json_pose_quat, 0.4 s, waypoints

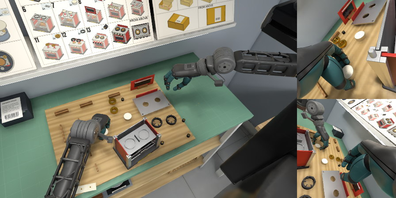R 471 -192 212, 18 20 -96, 62 74 27, 15, tips 15 32 125, 24 62 125, 7 62 125, -10 40 66. L 525 107 25, 1 -1 -100, -76 65 -2, 45, tips 15 -17 124, 24 -77 126, 7 -77 125, -10 -40 66. Base. Camera 113 222 798, 48 -39 -79, -55 -83 9
{"right": {"position": [0.471, -0.192, 0.212], "rotation": [0.050, 0.339, 0.931, 0.125], "gripper": 0.015, "thumb": [0.015, 0.032, 0.125], "index": [0.024, 0.062, 0.125], "middle": [0.007, 0.062, 0.125], "ring": [-0.010, 0.040, 0.066]}, "left": {"position": [0.525, 0.107, 0.025], "rotation": [0.004, -0.416, 0.909, -0.008], "gripper": 0.045, "thumb": [0.015, -0.017, 0.124], "index": [0.024, -0.077, 0.126], "middle": [0.007, -0.077, 0.125], "ring": [-0.010, -0.040, 0.066]}, "base": [0.000, 0.000, 0.000]}

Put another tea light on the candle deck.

{"left": {"gripper": 0.031, "thumb": [0.015, -0.023, 0.124], "index": [0.024, -0.068, 0.126], "middle": [0.007, -0.069, 0.125]}}
